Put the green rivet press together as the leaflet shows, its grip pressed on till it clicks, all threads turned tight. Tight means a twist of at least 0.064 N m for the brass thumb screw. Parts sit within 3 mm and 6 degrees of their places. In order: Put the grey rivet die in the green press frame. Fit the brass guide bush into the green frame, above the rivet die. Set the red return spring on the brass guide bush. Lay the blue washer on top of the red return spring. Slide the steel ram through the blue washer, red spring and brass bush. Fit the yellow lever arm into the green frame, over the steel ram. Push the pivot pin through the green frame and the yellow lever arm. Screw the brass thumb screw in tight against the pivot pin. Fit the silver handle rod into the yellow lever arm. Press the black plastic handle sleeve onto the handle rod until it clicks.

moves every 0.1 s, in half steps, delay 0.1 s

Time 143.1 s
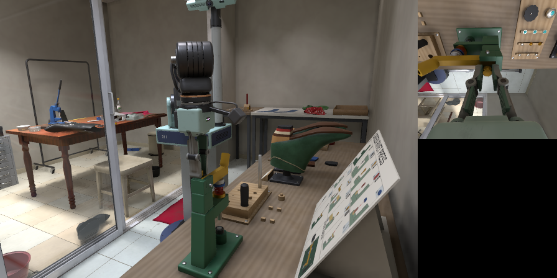C513 R491545387500600501438501421017e488493411

R500500500500628500500
R500500500500592500500
hold
hold
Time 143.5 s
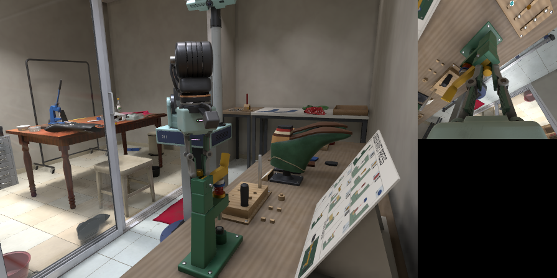C513 R491545387501600501405501469017e488493411

hold
hold
R500500500500500500511
hold
hold
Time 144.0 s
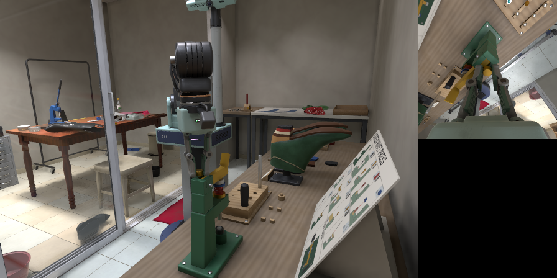C513 R491545387501600501405501470018e488493411

hold
R500500500500494500500
R500500500500456500500
R500500500500414500500
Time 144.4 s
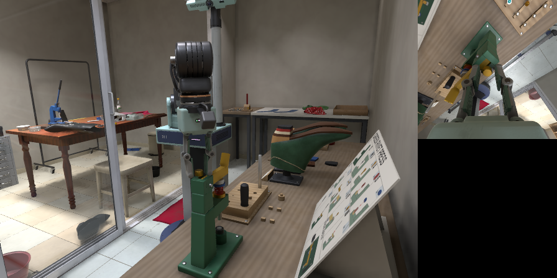C513 R491545387501600501407501464028e488493411

R500500500500382500500
R500500500500370500500
R500500500500366500500
R500500500500364500500
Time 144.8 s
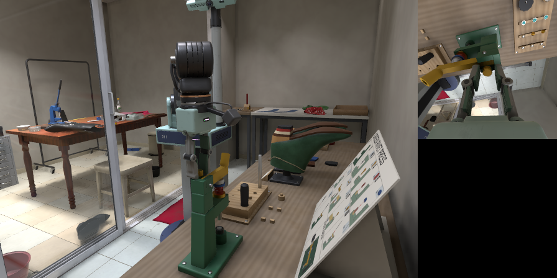C513 R491545387500600501453501412028e488493411

R500500500500364500500
R500500500500364500500
R500500500500366500500
R500500500500366500500
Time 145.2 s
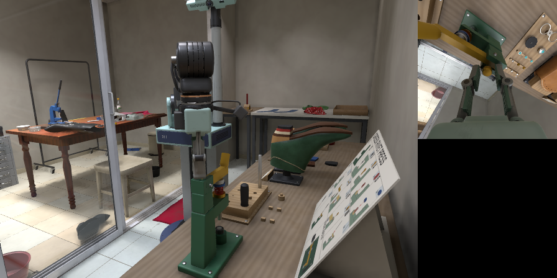C513 R491545387500600501539501408028e488493411

R500500500500366500500
R500500500500364500500
R500500500500364500500
R500500500500364500500
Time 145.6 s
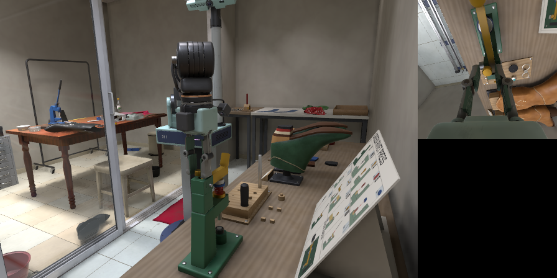C513 R491545387499600500593501463028e489493411

R500500500500366500500
R500500500500366500500
R500500500500364500500
R500500500500364500500
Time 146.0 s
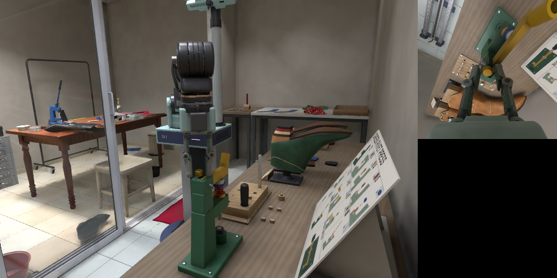C513 R491545387500600500595501531028e488493411

R500500500500364500500
R500500500500366500500
R500500500500366500500
R500500500500364500500
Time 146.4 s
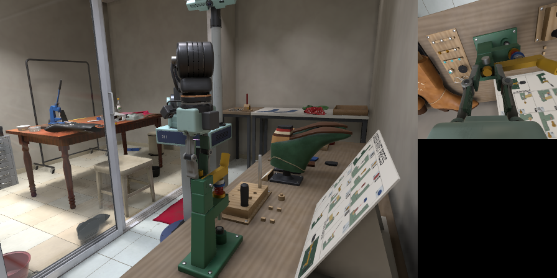C513 R491545387500600500545500589028e488493411

R500500500500364500500
R500500500500364500500
R500500500500366500500
R500500500500366500500
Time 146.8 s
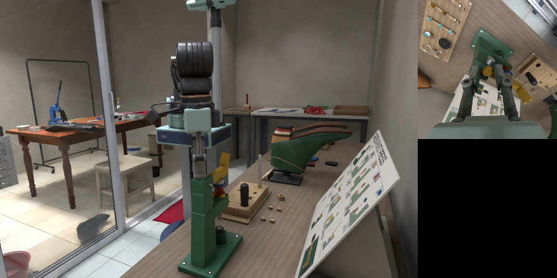C513 R491545387500600500468500595028e488493411

R500500500500364500500
R500500500500364500500
R500500500500364500500
R500500500500372500500
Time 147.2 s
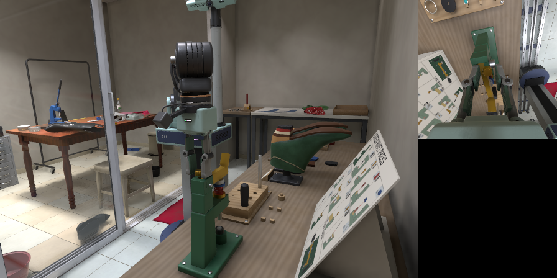C513 R491545387500600500410500544028e488493411

R500500500500408500500
hold
hold
hold
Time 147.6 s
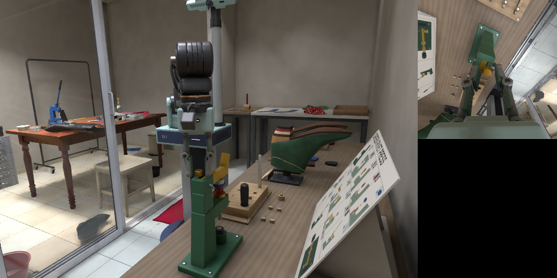C513 R491545387500600500400500505028e488493411

hold
R500500500500500500484
hold
hold
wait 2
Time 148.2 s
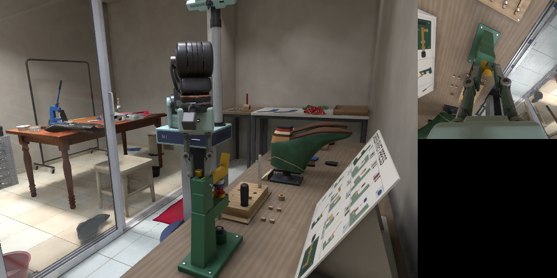C513 R491545387501600500400501505017e488493411

hold
R500500500500508500500
R500500500500544500500
R500500500500586500500
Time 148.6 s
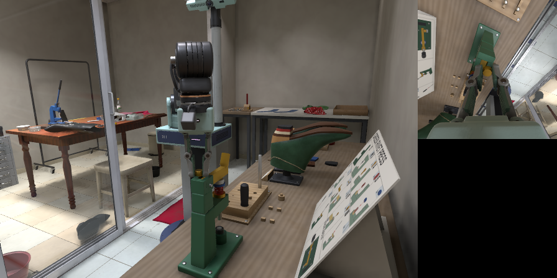C513 R491545387500600500401500512017e488493411

R500500500500618500500
R500500500500630500500
R500500500500634500500
R500500500500634500500
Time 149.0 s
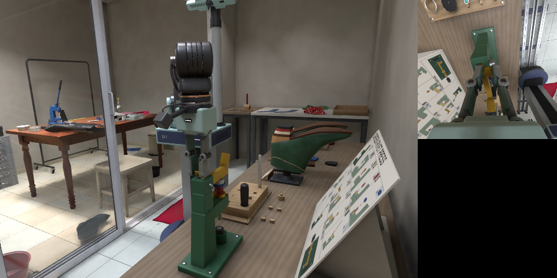C513 R491545387500600500433500574017e488493411

R500500500500636500500
R500500500500636500500
R500500500500636500500
R500500500500634500500
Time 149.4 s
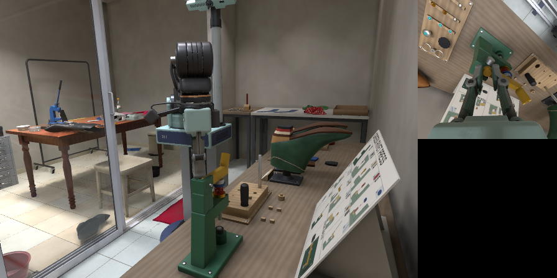C513 R491545387500600500505500600017e488493412

R500500500500634500500
R500500500500636500500
R500500500500636500500
R500500500500636500500
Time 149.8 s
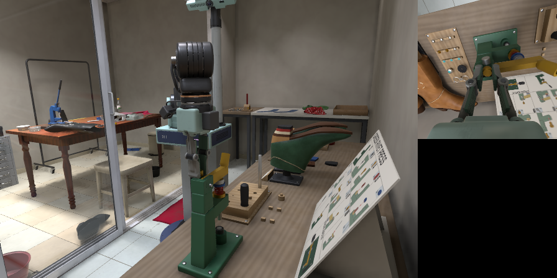C513 R491546387500600500575500566017e488493412

R500500500500636500500
R500500500500636500500
R500500500500634500500
R500500500500634500500
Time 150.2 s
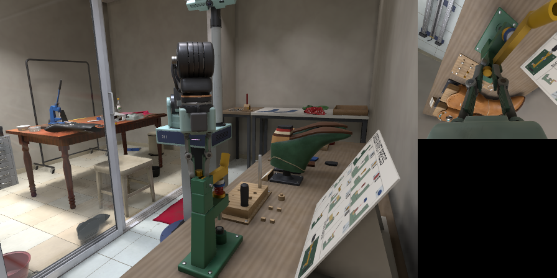C513 R491546387499600500600501494017e488493411

R500500500500634500500
R500500500500636500500
R500500500500636500500
R500500500500636500500
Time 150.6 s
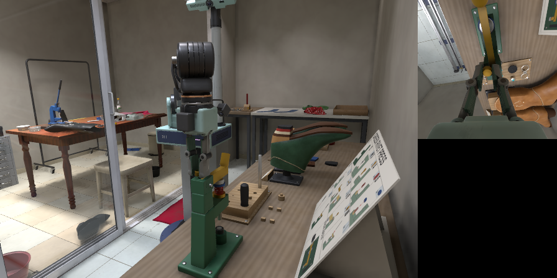C513 R491546387499600500558501419017e489493411

R500500500500636500500
R500500500500636500500
R500500500500636500500
R500500500500636500500
